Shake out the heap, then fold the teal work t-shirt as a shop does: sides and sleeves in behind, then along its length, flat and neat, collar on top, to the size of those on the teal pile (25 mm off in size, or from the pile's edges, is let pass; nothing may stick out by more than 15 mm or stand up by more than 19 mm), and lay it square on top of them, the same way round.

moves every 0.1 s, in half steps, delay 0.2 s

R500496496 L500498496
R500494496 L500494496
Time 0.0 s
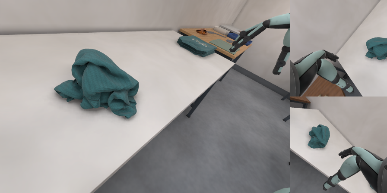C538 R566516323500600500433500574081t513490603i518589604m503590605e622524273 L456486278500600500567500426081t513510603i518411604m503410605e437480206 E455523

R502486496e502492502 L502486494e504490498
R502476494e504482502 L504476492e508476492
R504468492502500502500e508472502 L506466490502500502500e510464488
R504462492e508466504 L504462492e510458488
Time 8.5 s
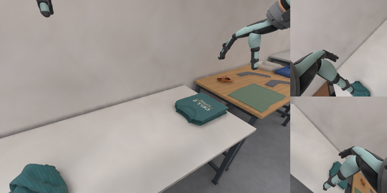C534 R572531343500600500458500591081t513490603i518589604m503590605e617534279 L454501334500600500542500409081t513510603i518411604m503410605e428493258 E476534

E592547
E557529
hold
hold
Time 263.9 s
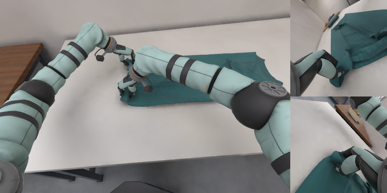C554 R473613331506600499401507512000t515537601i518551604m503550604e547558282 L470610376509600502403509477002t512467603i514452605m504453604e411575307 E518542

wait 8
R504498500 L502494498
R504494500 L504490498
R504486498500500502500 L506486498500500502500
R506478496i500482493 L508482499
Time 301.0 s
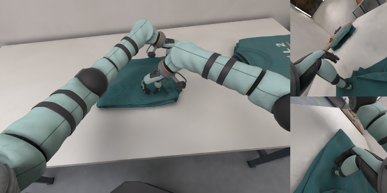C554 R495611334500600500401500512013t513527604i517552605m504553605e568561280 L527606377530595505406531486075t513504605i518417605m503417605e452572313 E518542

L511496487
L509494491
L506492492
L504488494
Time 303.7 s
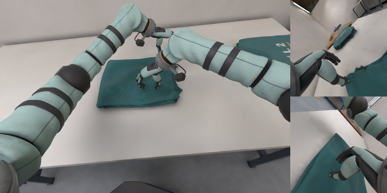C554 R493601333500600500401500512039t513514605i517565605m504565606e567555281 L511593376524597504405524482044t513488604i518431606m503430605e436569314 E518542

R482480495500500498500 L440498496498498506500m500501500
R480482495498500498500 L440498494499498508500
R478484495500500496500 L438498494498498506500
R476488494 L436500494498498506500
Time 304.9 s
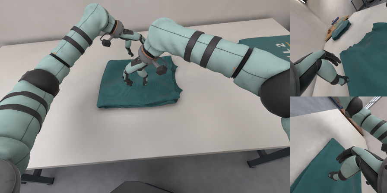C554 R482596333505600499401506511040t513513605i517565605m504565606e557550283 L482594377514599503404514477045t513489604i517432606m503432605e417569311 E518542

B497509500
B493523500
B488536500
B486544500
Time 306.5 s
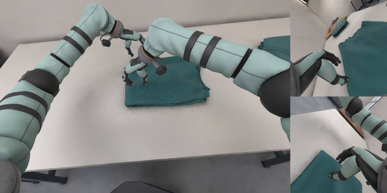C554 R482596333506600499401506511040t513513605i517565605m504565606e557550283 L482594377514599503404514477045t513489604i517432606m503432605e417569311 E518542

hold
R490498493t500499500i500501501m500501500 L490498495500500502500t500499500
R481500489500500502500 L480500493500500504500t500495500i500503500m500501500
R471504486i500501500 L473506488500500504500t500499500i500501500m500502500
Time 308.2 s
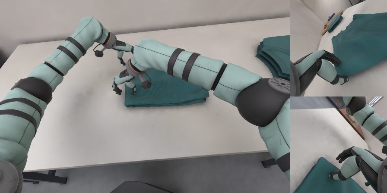C554 R470605330502600500401502512041t513512605i518567605m504566606e549556283 L471605374507600501403507477042t513488604i517434605m503433605e410572307 E518542

R502504496 L502502496
R502504498 L502504498
R502504498 L502504498
R500504496 L502504496
R500504496 L500504496
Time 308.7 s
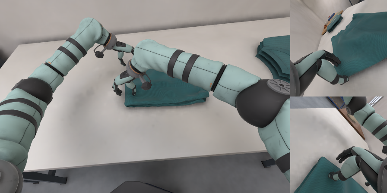C554 R471606330502600500401502512041t513512605i518567605m504566606e548557282 L471606374507600501403507477042t513488604i517434605m503433605e410573307 E518542

R502504496 L500504498
R502504496 L502504498
R502504498 L502504496
R502506498 L500504496
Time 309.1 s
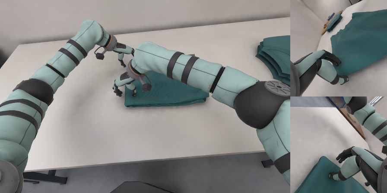C554 R471608330502600500401502512041t513512605i518567605m504566606e548558282 L471608374507600501403507477042t513488604i517434605m503433605e411574307 E518542

R502506496 L500504498
R502504496 L502504498
R502504496 L502504496
R502504496500500502500 L500506496
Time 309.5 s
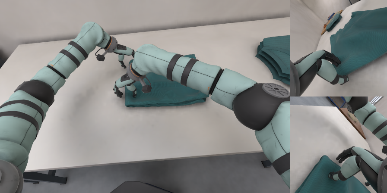C554 R471610330502600500401502512041t513512605i518567605m504566606e548559282 L471610374507600501403507477042t513488604i517434605m503433605e411575306 E518542

R500504498 L500506498
R500506498 L500504498
R502508496 L502506498
R502496498 L502496498
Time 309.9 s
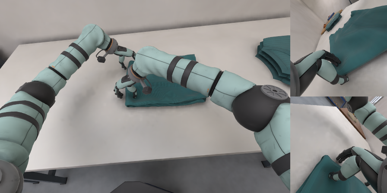C554 R470611330501600500401501511042t513512605i518567605m504566606e547560282 L471612374507600502403507477042t513488604i517434605m503434605e411576306 E518542

Rt501500500 L500494498
Lm500499501
Li501500500
hold
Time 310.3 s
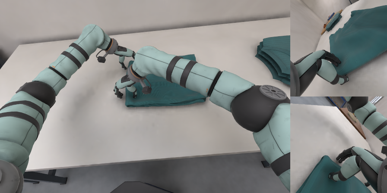C554 R470611330502600500401502511042t512512605i518567605m504566606e547560282 L471611374507600502403507477041t513488604i517434605m503434605e411576306 E518542

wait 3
R502500496t500501499 L502500498
L502502498
R502500498
R502502498t501501500 L500502496i500499500
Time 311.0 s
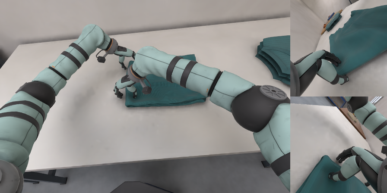C554 R470611330502600500401502511042t513512604i518567605m504566606e548560282 L471612374507600502403507477042t513488604i518434605m503433605e411576306 E518542

hold
Rm500499500 L502502498t500499500i500501500m500501500
R504500498t501507500i500496500m500497499 Lt500493499i500505499m500503499
R506502498t500503501i500497500m500496500 L504502498t500497500i500503500m500503500
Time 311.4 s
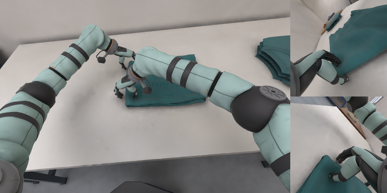C554 R470612330502600500401502511042t512512604i518567605m504566606e547561282 L471612374507600502403508477042t513488604i518433605m503433605e411576306 E518542

Rt501506500i500496499m500497499 L506502498t500494500i500504500m500502500
R504502496t500500501i500499500m500499500 L504502498t500501501i500500501m500500501
R504502496t500504500i500497500m500498500 L504502500t500498500i500503500m500503501
R506502498t501506500i500496500m500498500 Lt501490498i500507499m500503500
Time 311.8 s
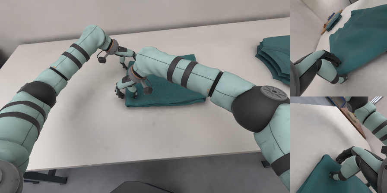C554 R471612330502600500401502512035t513515604i517563605m504562605e548561282 L472612375507600502403508477034t513483604i518437605m503437605e412576307 E518542

R506502498t501500500i501500500m500500501 L506504498t502478494i499515497m500507499
R506502498t500504500i500496500m500495500 L506504498t503471489i499519494m500510497
Rt500504500i500496500 L504502498500500502500t502476491i499518495m500509498
R504502496m500494499 L502502498i500514495m500508498
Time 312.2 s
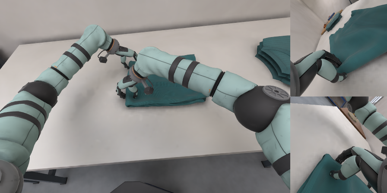C554 R472612330502600500401502511031t512518604i518561605m504561605e549561282 L473612375508600502403508477016t514471602i517444604m503441604e413576307 E518542

R506502496t500503500i500496500m500496500 L502502500i500513496
R506502498t500504500i500496500m500495500 L504502500t502485494i500514496m500506499
R506502498i500496500 Lt502484493i499514495m500506499
R506504498t501504500i500496500m500494499 L504502498i499514495m500507499
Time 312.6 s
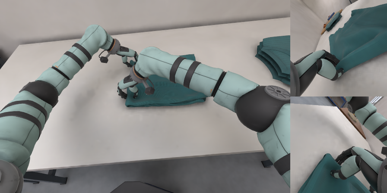C554 R473612330502600500401502512023t512520604i518556605m504556605e550561282 L473612375507600502403507477004t514465601i517449603m503447603e413576308 E518542

Rt501504500i500495500 Lt502482491i499515494m501508498
R504502498t501504500m500496500
Rt501504500 L502502500t503481491i501515494
Rt501505500 Li501515494
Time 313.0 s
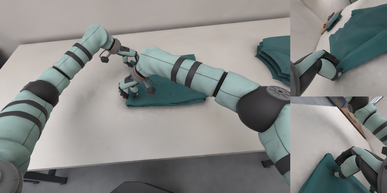C554 R473612330502600500401502511017t512522604i518552606m504552605e551561282 L474612375507600502403507477003t513465601i516450604m503449604e414576308 E518542

Rt501503500 Li501516494m500507497
Rt502512497i500491497m500494497 Lt502481491i499515494
Rt503523492i499484494m500490496 Lt502482492
Rt504530487i499480491m500488494 Lt502480490i498515493m500508497
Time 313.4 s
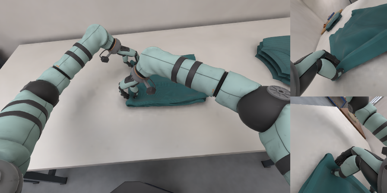C554 R473611330501600500401501511016t512523605i518551606m504552606e551561282 L474612375507600502403507477003t514465602i519451604m504449604e414576308 E518542

Lt502479490i499516493
hold
Rm501492497
Ri502484493 Lm500509497
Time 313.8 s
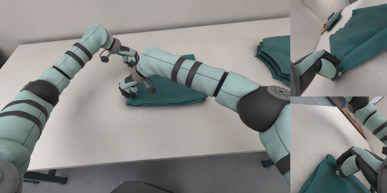C554 R473612330501600500401501511004t510530603i515546604m503547604e551561282 L474612375507600502403507477003t514465602i519451604m504449604e414576308 E518542

R502504498t506525489m501491497
Ri501483492 L502502498
R500502498t505526488i499482492m500490496 Lt502478489i497517493
hold
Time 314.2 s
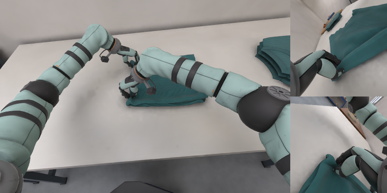C554 R474612330501600500401501512004t511530603i518545604m504547605e551561282 L474612375507600502403507477002t514465602i519451604m504450605e414576308 E518542

R502504498
R502504498t505528487m502490495 Li501517492
Ri498482491
hold
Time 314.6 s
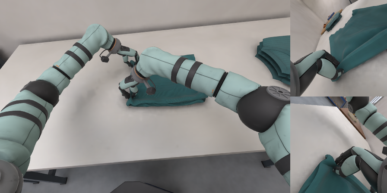C554 R473612330501600500401501512003t511529603i518544605m503546605e551561282 L474612375507600502403507477002t512466602i514451604m503450604e414576308 E518542

hold
R502502498
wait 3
R504496498 L502496500500500502500
R508488499 L506486500
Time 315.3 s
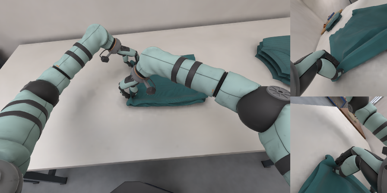C554 R473612330501600500401501512003t511529604i518544605m505546605e551561282 L474612375507600502403507477002t512466602i514452604m503450604e414576308 E518542

R512476499 L510476501500500502500
R514466497500500502500m499490495 L512466499500500504500t504477489
R516464495 L514462499500500504500m500508496
R516464495 L516462499500500504500
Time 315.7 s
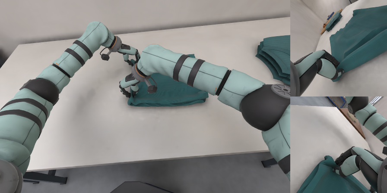C554 R475608330501600500401501512003t512529604i518544605m505546605e554559282 L475608375505600501403506477002t512466602i514452604m503451605e414573308 E518542

R518466499 L518464499498500504500i502518492
R520468501 L518468501t504477488m501509496
R520468499 L520468501500500502500
R522470499 L520466499
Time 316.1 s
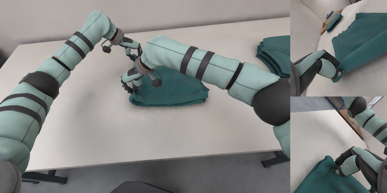C554 R478602330501600500401501512003t512529604i518544605m505546605e557556283 L478602375502600501403502477002t513465603i515451605m503451605e416570311 E518542

R524470500 L522468499500500502500t502476488
R522470499 L524470500i496517492
R520476499 L520476499500500502500
R516482499 L514482499500500502500
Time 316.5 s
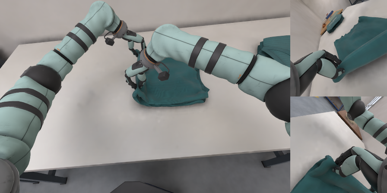C554 R483596330500600500401500512003t512529604i518544605m505546605e561553282 L482595376501600500403501477002t515466603i521452605m503450605e420566313 E518542

Li496518492
R502496496 L502494498
hold
Lt502475487
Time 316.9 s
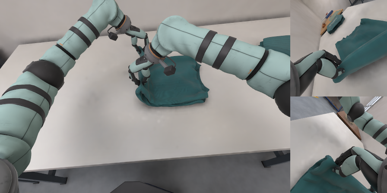C554 R485592330500600500401500512003t512529604i518544605m505546605e564551282 L485592376500600500403500477002t515466603i520452605m503450605e422564314 E518542

Lm500510495
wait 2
Lm501510496
hold
R502494496 L500494496
R502486496 L500486496
R502474498 L500474496
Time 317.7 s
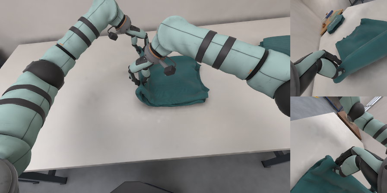C554 R485592330501600500401501512003t512529604i518544605m505546605e564551282 L485592376500600500403500477002t515466603i521452605m503451605e422564314 E518542

R500462498500500502500 L498462496
R500452496 L494452496
R500450496 L492448496
R500450496 L492450496
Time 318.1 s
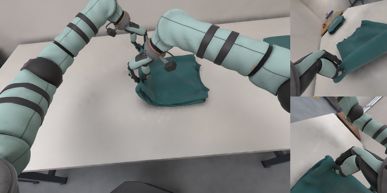C554 R485586330500600500401500512003t511529604i518544605m505546605e564547283 L485586376500600500403500477002t515466603i521452605m503451605e421560315 E518542

R498450496e492468501 L492450496
R496450496 L492450496
R494450496 L490450495
R492452496 L488452493
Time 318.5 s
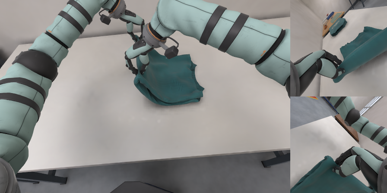C554 R485576330500600500401500512003t511529604i518544605m505546605e563540283 L482575376500600500403500477002t515466603i521452605m503451605e421554315 E518542

R490452495 L486452493
R490454495 L486452495
R490464495 L488462495
R494474496 L492474496
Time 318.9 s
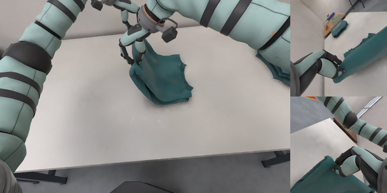C554 R483567330500600500401500512003t511529604i518544605m505546605e561536283 L480567375500600500403500477002t515466603i521452605m503451605e420550315 E518542

R498486496 L496486496
hold
R502496496
hold
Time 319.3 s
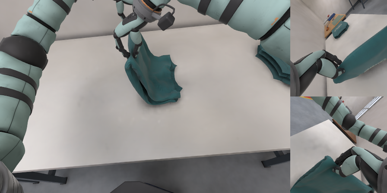C554 R481561330500600499401500512003t511529604i518544605m505546605e558532283 L478561375500600500403500477002t515466603i521452605m503451605e419547316 E518542

hold
hold
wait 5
B501497500
B504490500
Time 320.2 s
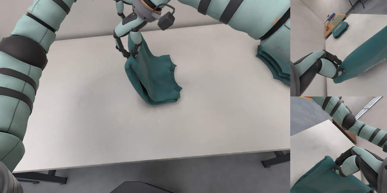C554 R481561330500600500401500512003t511529604i518544605m505546605e558532283 L478561375500600500403500477002t515466603i521452605m503451605e419547316 E518542

B508482500
L510496499 B512474500
B515465500
B518458500
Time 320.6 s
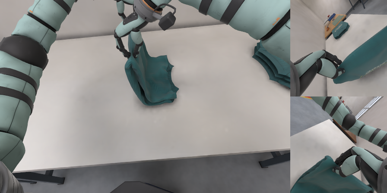C554 R482561330500600500401500512003t511529604i518544605m505546605e559533283 L479561375500600500403500477002t515466603i521452605m503451605e420547316 E518542

B521452500
B524447500
B525443500
B526441500
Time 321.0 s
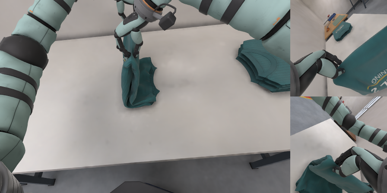C554 R482561330500600500401500512003t511529604i518544605m505546605e559533283 L478561375500600500403500477002t515466603i521452605m503451605e420547316 E518542

R502496496 B527439500
B527438499
B527439500
B526441500
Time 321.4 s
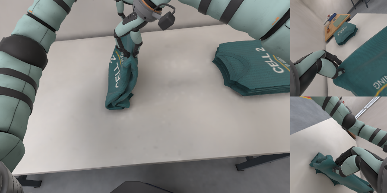C554 R481561330500600499401500512003t511529604i518544605m505546605e559532282 L478561375500600500403500477002t515466603i521452605m503451605e420547316 E518542

B524444500
B523449500
B520455500
B517461500
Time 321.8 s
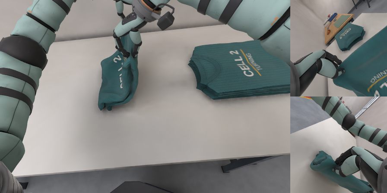C554 R481561330500600500401500512003t511529604i518544605m505546605e557532283 L477561375500600500403500477002t515466603i521452605m503451605e418547316 E518542

B514469500
B510477500
B506485500
hold
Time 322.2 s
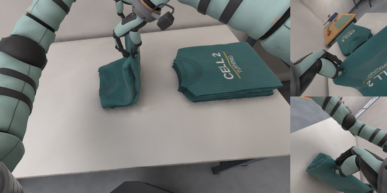C554 R481561330499600500401499512003t511529604i518544605m505546605e557532282 L477561375499600500403500477002t515466603i521452605m503451605e418547315 E518542

hold
hold
hold
hold
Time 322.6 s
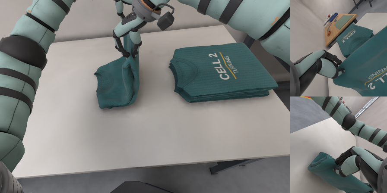C554 R481561330500600500401500512003t511529604i518544605m505546605e558532283 L477561375500600500403500477002t515466603i521452605m503451605e419547316 E518542

hold
hold
hold
hold
